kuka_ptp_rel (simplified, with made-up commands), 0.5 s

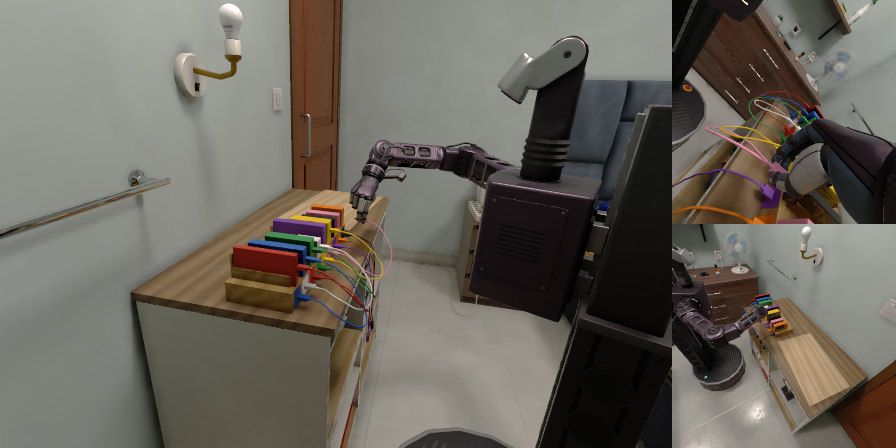R joints 96 49 -90 96 -50 67 107, 472 -97 893, 15 15 -98, -34 93 10, 8, tips 13 26 104, 20 46 105, 6 47 105, -8 36 47, -18 35 43. Torso joints 509. Base. Camera -46 679 1214, 58 -74 -34, -78 -63 3

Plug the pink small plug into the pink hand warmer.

PTP_REL {A1 0.40, A2 -8.29, A3 -4.38, A4 -16.15, A5 1.42, A6 4.79, A7 -7.03}
GRIP(0.0)
SET_thumb({thumb_x 0.9, thumb_y 0.8, thumb_z 0.0})
